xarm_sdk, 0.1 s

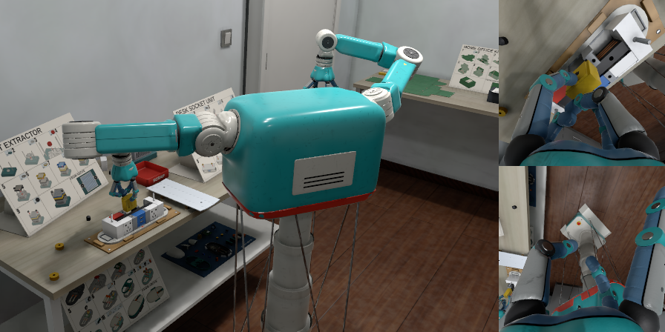R 354 -272 359, 0 0 -100, -100 0 0, 19, tips 0 -16 123, 93 0 111, 0 16 123, -96 0 108. L 319 443 108, 6 -9 -99, 50 -86 11, 0, tips 0 -18 98, 17 0 124, 0 -19 87, -16 0 124. Base. Camera -1192 727 912, 82 -39 -41, -41 -91 4
right.set_servo_cartesian([353.6, -272.4, 359.1, -179.9, -0.1, -89.8])
right.set_gripper_position(127)
right.move_thumb(0.0, -16.1, 123.1)
right.move_index(93.1, 0.0, 111.3)
right.move_middle(0.0, 16.1, 123.0)
right.move_ring(-96.3, 0.0, 108.3)
left.set_servo_cartesian([319.4, 443.4, 108.2, 174.0, -0.2, 30.4])
left.set_gripper_position(0)
left.move_thumb(0.0, -17.5, 98.4)
left.move_index(16.8, 0.0, 123.8)
left.move_middle(0.0, -18.9, 87.1)
left.move_ring(-16.4, 0.0, 123.9)
base.move(0.0, 0.0, 0.0)

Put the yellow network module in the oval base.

right.set_servo_cartesian([353.7, -272.6, 359.1, -180.0, -0.1, -89.8])
right.move_thumb(0.0, -16.2, 123.1)
right.move_index(96.4, 0.0, 108.1)
right.move_middle(0.0, 15.9, 123.1)
right.move_ring(-95.9, 0.0, 108.8)
left.set_servo_cartesian([318.8, 445.0, 106.0, 174.0, -0.2, 30.3])
left.move_thumb(0.0, -21.9, 90.1)
left.move_index(9.0, 0.0, 120.7)
left.move_middle(0.0, -19.3, 90.8)
left.move_ring(-9.2, 0.0, 121.0)
